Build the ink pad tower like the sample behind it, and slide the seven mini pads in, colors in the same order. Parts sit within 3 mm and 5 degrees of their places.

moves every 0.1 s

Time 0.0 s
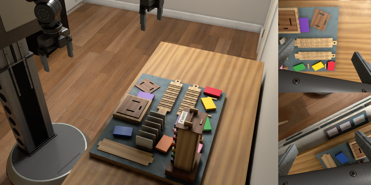C540 R424662487500600500559500581110e393562441 L514647539500600500559500581110e491564595

hold
B500500502
B500500509
B500500518
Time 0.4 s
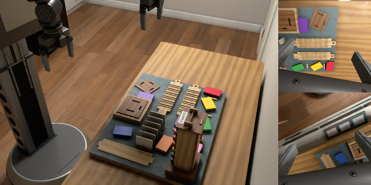C540 R425662488500600500558500582110e394562442 L514647541500600500558500582110e490564596

B500500527
L501500502 B500500535
B500500543
L500500502 B500500551
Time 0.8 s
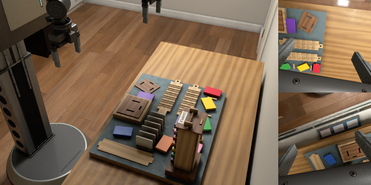C540 R433662496500600500548500588110e406562446 L515647559500600500548500588110e486564609

R500500501 B500500557
B500500563
B500500568
R500499501 L499500501 B500500573
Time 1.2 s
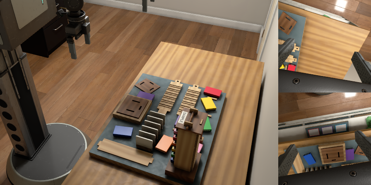C540 R443662512500600500530500595110e426563457 L512648590500600500530500595110e473564633

B500500576
L499499501 B500500579
B500500581
B500500581
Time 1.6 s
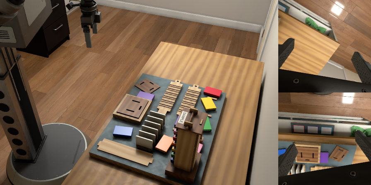C540 R451662534500600500507500600110e447562477 L499647627500600500506500600110e452564658

R499500500 B500500582
B500500582
B500500578
B500500575
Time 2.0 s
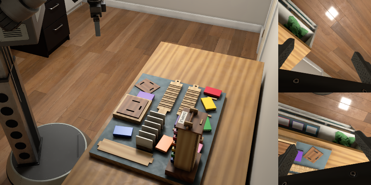C540 R454662558500600500482500598110e464562501 L478647659500600500482500598110e424564678

B500500572
B500500567
B500500561
B500500555
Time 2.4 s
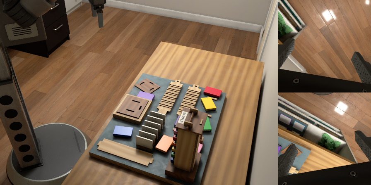C540 R452662577500600500463500593110e473562524 L455647681500600500463500593110e398564690

B500500547
L501500499 B500500541
R501500498 B500500533
L501500499 B500500524
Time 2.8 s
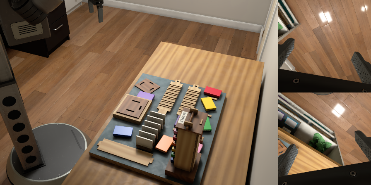C540 R449662588500600500453500588110e476562539 L440648691500600500452500588110e381564694

B500500515
L502499498
B506500501
B518500499
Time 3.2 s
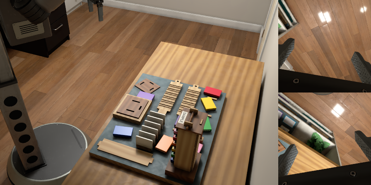C540 R449661589500600500451500587110e478562543 L439647693500600500451500587110e378564694

R502501500 B532500499
B544500500
B554500500
B559500500
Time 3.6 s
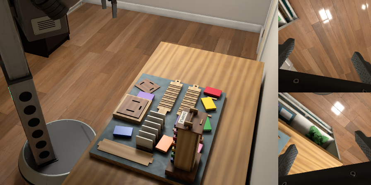C540 R467662600500600500451500587110e493562551 L458647703500600500451500587110e394564703

B561500500
B559500500
B554500500
B546500500
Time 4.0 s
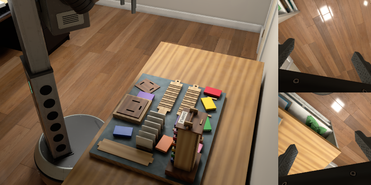C540 R489662612500600500451500587110e515563564 L479648715500600500451500587110e416564716

B535500500
B522500500
hold
B501500496
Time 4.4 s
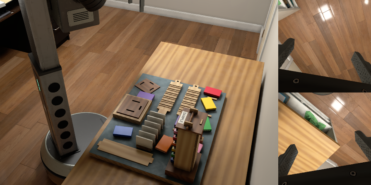C540 R497662616499600500451500587110e525563569 L487648720499600500451500587110e425564721

B499500489
B499500480
B500500473
R504501500 L505502500 B500500465
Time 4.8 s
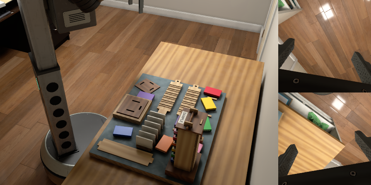C540 R498662610500600500457500590110e523562563 L494647714500600500457500590110e432564720

B500500459
B500500452
B500500446
B500500441
